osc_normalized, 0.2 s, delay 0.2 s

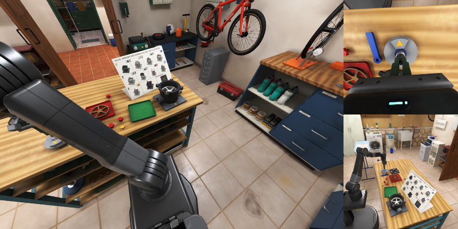R 437 444 89, 0 0 -100, -21 98 0, 8. Base. Camera -95 -25 586, 62 -24 -74, -36 -93 0

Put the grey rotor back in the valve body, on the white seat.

[0.046, -0.281, 0.097, 0.000, 0.000, 0.000, 1.00, 0.000, 0.000, 0.000]
